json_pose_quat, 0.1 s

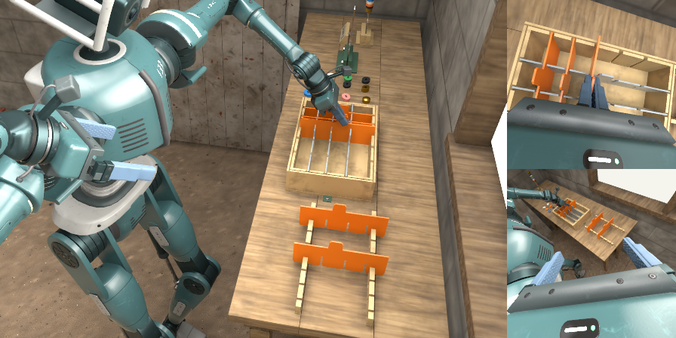R 273 -244 541, 36 73 -58, 90 -43 1, 110. L 403 531 117, 57 15 -81, 26 -97 0, 3. Base. Camera 694 -680 1031, -32 67 -67, 90 44 0
{"right": {"position": [0.273, -0.244, 0.541], "rotation": [0.240, -0.751, -0.476, -0.390], "gripper": 0.110}, "left": {"position": [0.403, 0.531, 0.117], "rotation": [0.040, -0.943, -0.125, -0.307], "gripper": 0.003}, "base": [0.000, 0.000, 0.000]}

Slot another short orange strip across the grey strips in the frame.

{"left": {"position": [0.403, 0.531, 0.096], "gripper": 0.000}}
